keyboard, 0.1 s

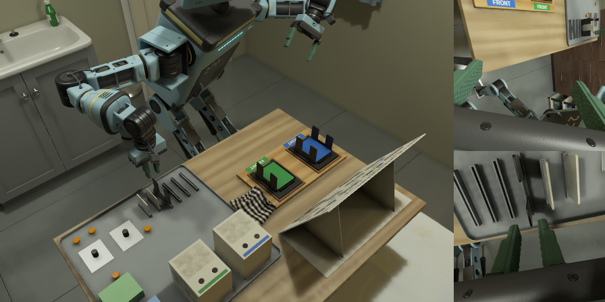R -275 914 862, 0 100 0, -75 0 -66, 22. L 239 765 1324, -42 68 -60, -75 -63 -18, 110. Base. Camera 1029, -3 69 72, 100 4 0

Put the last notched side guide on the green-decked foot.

R> f5
